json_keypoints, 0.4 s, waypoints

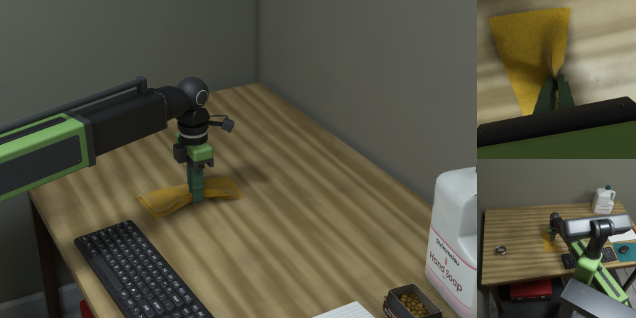R 410 575 14, 0 0 -100, 64 -77 0, 8. Camera 886 -944 948, -21 86 -47, 97 23 -1
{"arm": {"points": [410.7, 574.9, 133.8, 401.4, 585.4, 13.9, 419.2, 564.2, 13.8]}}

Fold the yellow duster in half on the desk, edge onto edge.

{"arm": {"points": [409.9, 576.1, 135.9, 401.1, 586.0, 16.0, 418.0, 565.8, 15.9]}}
